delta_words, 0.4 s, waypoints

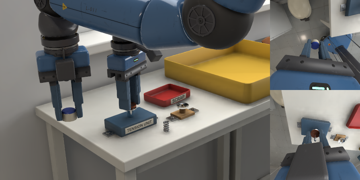R -35 406 1000, 0 100 0, 54 0 84, 30. L -148 342 808, 0 100 0, 97 0 26, 28. Base. Camera 472, -2 35 94, 100 5 0

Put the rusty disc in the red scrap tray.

R up 10 close 30 L right 0 tipaway 0 close 28 B500500500
